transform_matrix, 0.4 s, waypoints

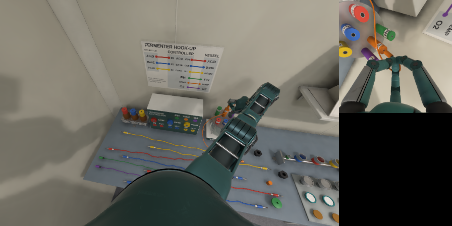R 617 -376 302, 74 13 -67, 68 -5 74, 0, tips 0 -6 151, 6 3 153, -6 3 152. Base. Camera 104 0 875, 61 -1 -79, -1 -100 0
matrix: -0.060 0.675 0.735 0.617 0.990 -0.054 0.130 -0.376 0.128 0.736 -0.665 0.302; gripper: 0.000; thumb: 0.000 -0.006 0.151; index: 0.006 0.003 0.153; middle: -0.006 0.003 0.152
base: 0.000 0.000 0.000

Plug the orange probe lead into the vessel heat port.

matrix: -0.058 0.679 0.732 0.617 0.990 -0.057 0.132 -0.376 0.131 0.732 -0.669 0.290; gripper: 0.034; thumb: 0.000 0.017 0.135; index: -0.026 -0.015 0.124; middle: 0.024 -0.014 0.125
